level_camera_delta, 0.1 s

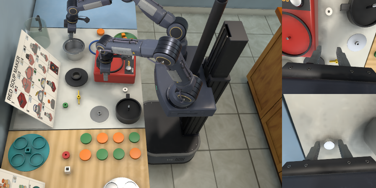R -323 1291 1253, -17 99 -3, 15 0 -99, 49. L -75 1155 863, 0 100 0, -2 0 -100, 41. Base. Camera 2168, 7 83 55, 100 -9 0

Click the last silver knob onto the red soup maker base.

R500500501500500500461 B500500500
